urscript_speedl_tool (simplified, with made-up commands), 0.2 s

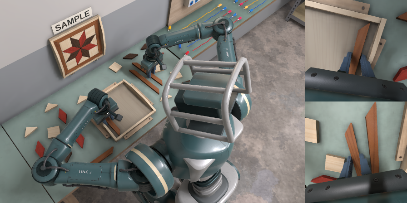R 58 1035 831, 0 100 0, -65 0 -76, 20. L -129 1028 553, 10 99 10, -73 14 -67, 26. Base. Camera 1051, 5 84 54, 100 -6 0

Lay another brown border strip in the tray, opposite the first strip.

right: speedl(in_tool([-0.001, 0.000, -0.019, 0.00, 0.00, 0.00]), a=5)
right: rq_move(227)
left: speedl(in_tool([0.001, -0.004, -0.009, -0.20, -0.02, -0.04]), a=5)
left: rq_move(194)
set_base([0.000, 0.000, 0.00])
